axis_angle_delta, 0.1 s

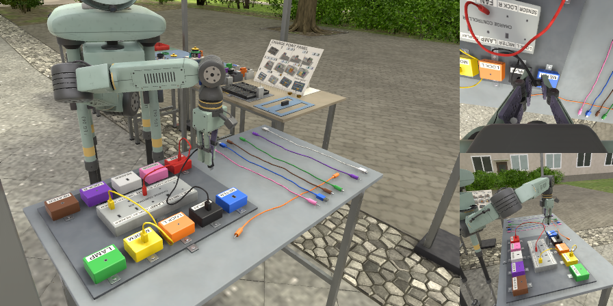R 655 196 172, -3 -2 -100, -51 86 0, 17. Base. Camera 1465 -74 628, -82 34 -46, 37 93 3

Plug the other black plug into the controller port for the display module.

position: 0.2 -5.2 0.9; rotation: 0.10 -0.12 0.99 18.2; gripper: 0.8
base: 0.0 0.0 0.0
